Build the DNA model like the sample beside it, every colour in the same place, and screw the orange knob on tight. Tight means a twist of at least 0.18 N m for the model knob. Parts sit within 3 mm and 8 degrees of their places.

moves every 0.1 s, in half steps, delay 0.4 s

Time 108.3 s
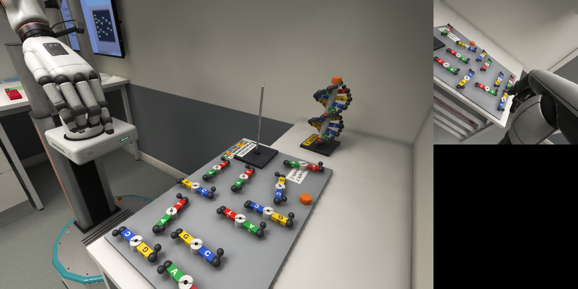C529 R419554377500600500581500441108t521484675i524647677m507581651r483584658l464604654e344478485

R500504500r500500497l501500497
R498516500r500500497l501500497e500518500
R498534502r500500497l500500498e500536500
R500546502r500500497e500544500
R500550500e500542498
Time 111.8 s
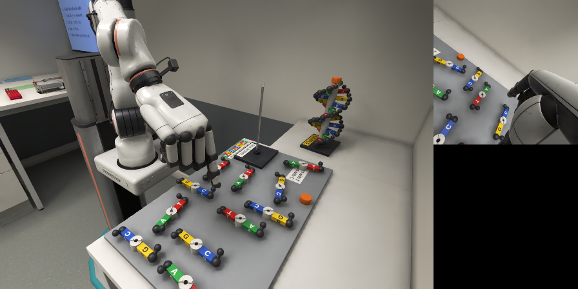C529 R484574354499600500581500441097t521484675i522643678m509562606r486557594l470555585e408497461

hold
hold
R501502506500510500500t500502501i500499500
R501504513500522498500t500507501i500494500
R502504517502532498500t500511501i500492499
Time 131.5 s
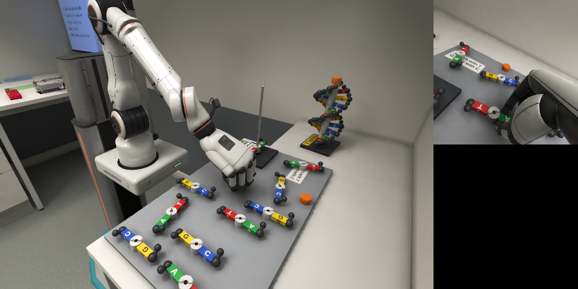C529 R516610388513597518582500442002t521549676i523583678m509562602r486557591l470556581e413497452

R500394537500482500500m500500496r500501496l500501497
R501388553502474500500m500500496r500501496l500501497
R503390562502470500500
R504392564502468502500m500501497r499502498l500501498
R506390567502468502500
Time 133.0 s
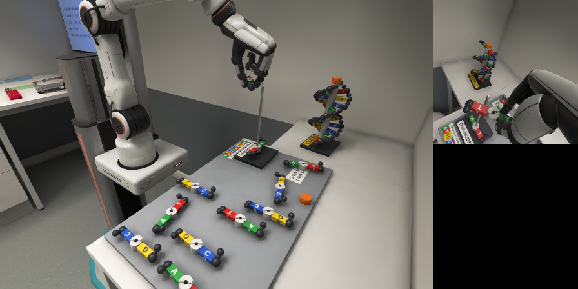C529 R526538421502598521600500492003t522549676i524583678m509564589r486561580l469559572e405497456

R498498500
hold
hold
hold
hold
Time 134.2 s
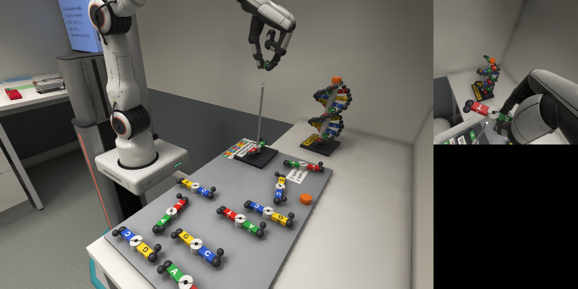C529 R536528426500597523600500498003t522549676i524583678m509564589r486561580l469559572e415497451

R498534502
R498524502498500500500
R498518500498500500500
R498514500
R498512500
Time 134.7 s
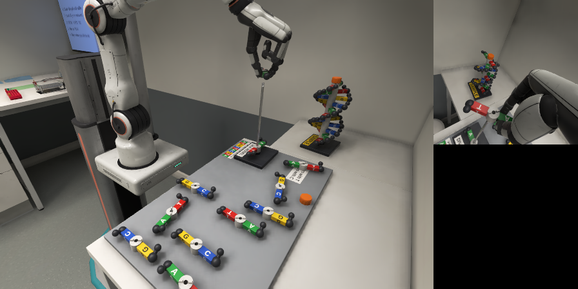C529 R536535426504598519600497493003t522549676i524583678m509564589r486561580l469559572e409497453

hold
hold
hold
R498500498500498500500
R499502496498494498500
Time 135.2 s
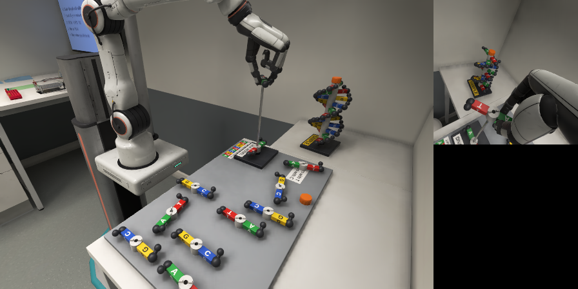C529 R536541426504598518600497493003t523549676i524583678m509564589r486561580l469559572e407497454

R499506496500496498500
R498510498
R498514500502500500500
R498518500502500500500
R498526498504500501500
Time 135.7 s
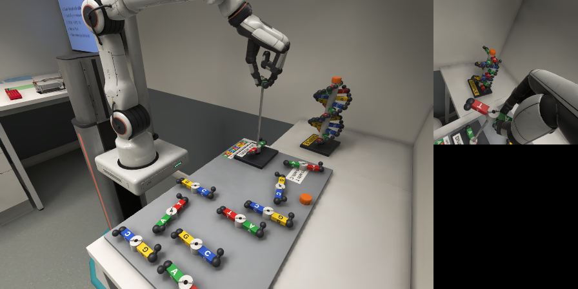C529 R536542426505598517600496495003t523549676i524583678m509564589r486561580l469559572e408497454

R498534498504500499500
R498550498
R498562500
R498570500
R498568500
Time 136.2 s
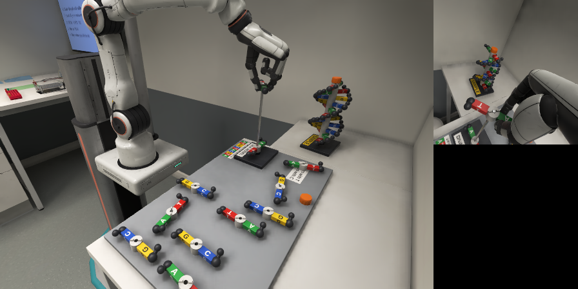C529 R536546426504598520600497496003t523549676i524583678m509564589r486561580l469559572e408497454

R497568497
R496570499
R498570500
R498568500
R498570500
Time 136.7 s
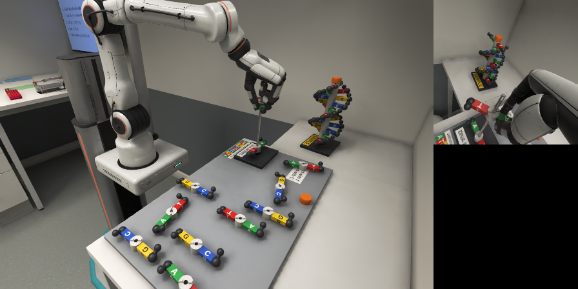C529 R536563426505598521600496496003t523549676i524583678m509564589r486561580l469559572e408497454

R498570500
R498568500
R498564500
R497548497502502500500
R498528498504502499500t501516495i501483493
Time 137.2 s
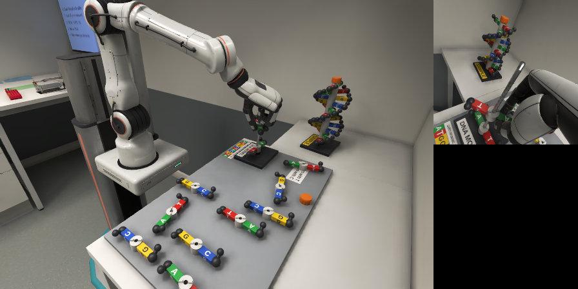C529 R536583426504598521600496496003t524549676i524583678m509564589r486561580l469559572e410497453

R498512498
R498506498
R498502498
hold
R498500498
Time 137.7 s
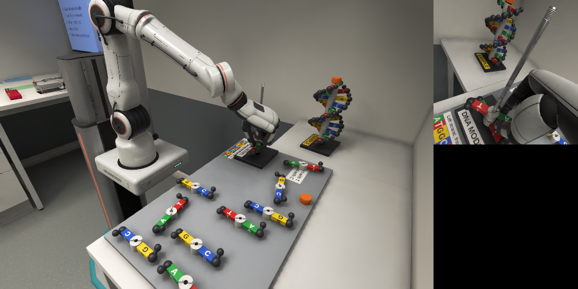C529 R536598426505597522600496495003t523549676i523583678m509564589r486561580l469559572e415497450

hold
R498500498500498500500
R500500498495492503500
R502500498493486505500
R502500498493490503500
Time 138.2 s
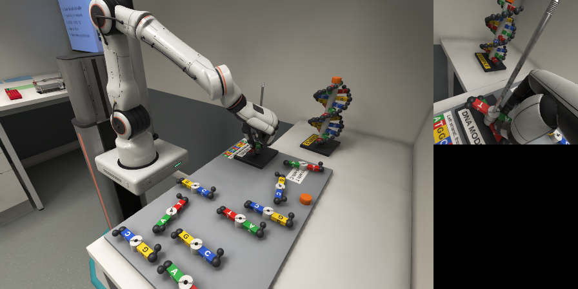C529 R536599426505597523600496495003t523549676i523582677m509564589r486561580l469559572e416497450

R498498498
hold
Rt500516495i503484495
Rt499512496i502488496
R498500498t500504499i501496499
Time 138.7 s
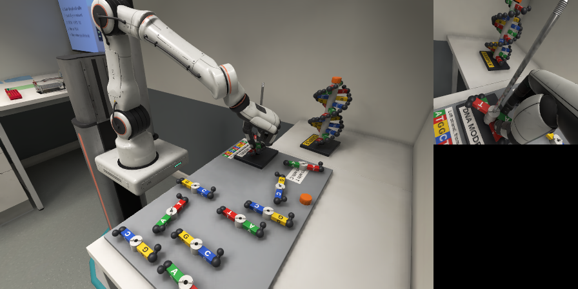C529 R537599426501598520600498502003t524549676i523582677m510564589r486561580l469559572e418497449

Rt500499500i499500500
Rt500499500i499501500
R498496498t500498500i500502500
R498488500t500498500i500502500
R498478500t499494500i499506500m500499502r500499502l500499502
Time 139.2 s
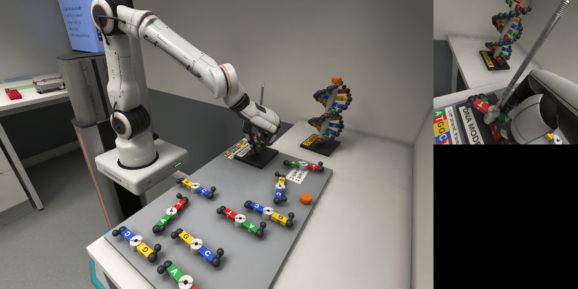C529 R537599426502598519600498502004t524548677i523583678m509564589r486561580l469559572e417497449

R498464500t499489500i499512500m500501505r500498506
R500454492502500500500t498488500i499513500m499500507r500498505l501497507
R502456455506504501500i500509500m499499505r500498509l501499504
R505466413510510502500t499496500m500498509l501498507
R510488390512516501500i500502500m500499507r500499506l501499506
R515508387512520501500m500498505l501499505
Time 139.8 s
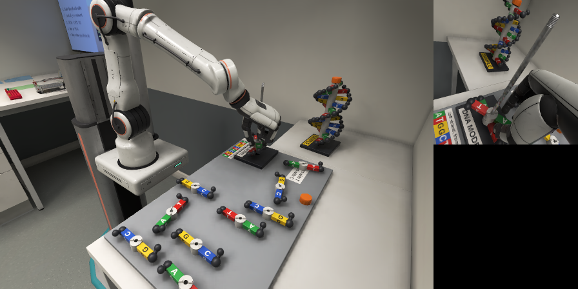C529 R536595426502598519600498502016t523540677i522591678m510564592r486559582l468559574e416497450

R516526391512524501500m500500503r500500502
R517538393510526500500
R517546395509528498500
R516544401507528497500
R511534423502522498500
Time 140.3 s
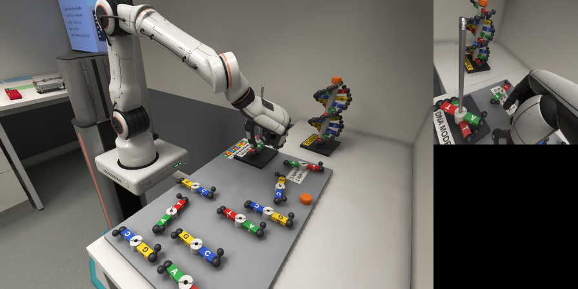C529 R538588404504596527600499491028t521532677i522601678m509562603r486557593l470555584e424498444

R507522448500516500500
R504510474
hold
hold
hold
